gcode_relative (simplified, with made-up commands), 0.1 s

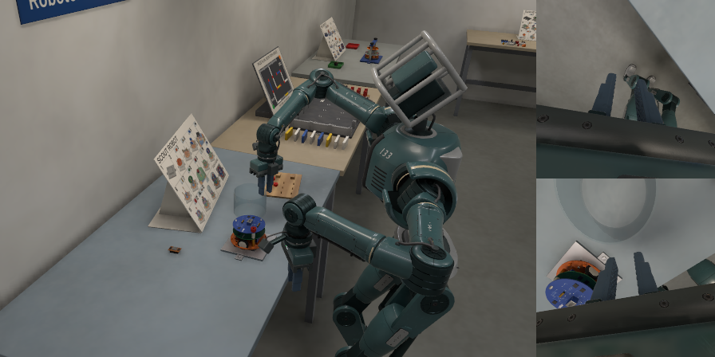R 469 -148 974, 1 2 -100, -72 -70 -2, 24. L 357 380 1023, 0 0 -100, 30 -95 0, 27. Base. Camera 379 1327 1819, 5 -88 -48, -100 -7 4

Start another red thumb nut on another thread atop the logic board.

T1 G91 G1 X-1.9 Y-23.0 Z0.6
